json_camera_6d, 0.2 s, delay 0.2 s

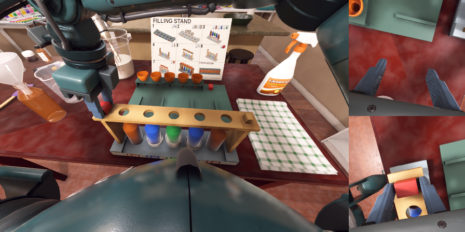R -180 -24 297, -22 62 75, 9 -76 65, 40. L -277 -190 410, 19 65 73, -10 75 -65, 64. Base. Head 5 50. Camera 394, 0 -65 -76
{"right": {"position": [-0.180, -0.024, 0.297], "rotation": [-0.972, -0.205, -0.112, 0.086, -0.758, 0.646], "gripper": 0.040}, "left": {"position": [-0.277, -0.190, 0.410], "rotation": [0.976, -0.054, -0.210, -0.098, 0.754, -0.649], "gripper": 0.064}, "base": [0.000, 0.000, 0.000], "head": [0.087, 0.868]}

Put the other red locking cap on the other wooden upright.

{"right": {"position": [-0.181, -0.031, 0.288], "rotation": [-0.972, -0.205, -0.112, 0.085, -0.758, 0.646], "gripper": 0.040}, "left": {"position": [-0.277, -0.190, 0.410], "rotation": [0.976, -0.054, -0.210, -0.098, 0.754, -0.650], "gripper": 0.064}, "base": [0.000, 0.000, 0.000], "head": [0.087, 0.867]}
